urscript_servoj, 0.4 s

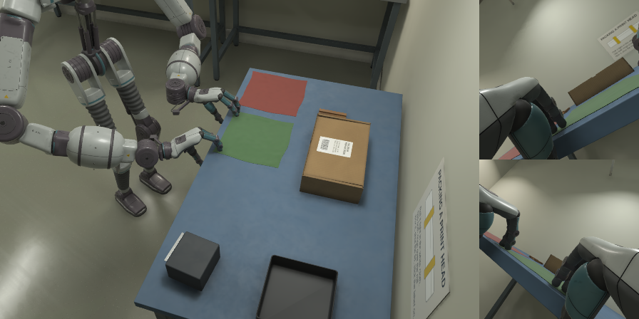R joints 45 46 -67 94 28 17 21, 668 -49 857, 48 61 -63, 38 50 77, 77, tips 10 -27 145, 30 71 155, 5 71 155. L joints 22 29 -55 110 -62 -84 89, 600 145 858, 69 34 -64, -57 -29 -77, 75, tips 10 26 145, 30 -70 155, 6 -69 155. Torso joints 545. Base. Camera 1405 -814 1939, -43 53 -74, 78 62 0
servoj([0.7829, 0.8023, -1.1664, 1.6354, 0.4897, 0.2908, 0.3642]) # right
rq_move(89) # right
set_thumb([0.010, -0.027, 0.145]) # right
set_index([0.030, 0.071, 0.155]) # right
set_middle([0.005, 0.071, 0.155]) # right
servoj([0.3900, 0.5068, -0.9617, 1.9201, -1.0853, -1.4623, 1.5470]) # left
rq_move(94) # left
set_thumb([0.010, 0.026, 0.145]) # left
set_index([0.030, -0.070, 0.155]) # left
set_middle([0.006, -0.069, 0.155]) # left
set_torso([0.545])
set_base([0.000, 0.000, 0.0000])

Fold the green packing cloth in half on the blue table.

servoj([0.7595, 0.8195, -1.1535, 1.6612, 0.4909, 0.2845, 0.3539]) # right
rq_move(95) # right
set_index([0.030, 0.068, 0.155]) # right
set_middle([0.005, 0.069, 0.154]) # right
servoj([0.3705, 0.5027, -0.9690, 1.9379, -1.1037, -1.4770, 1.5414]) # left
rq_move(102) # left
set_index([0.030, -0.068, 0.154]) # left
set_middle([0.005, -0.062, 0.151]) # left
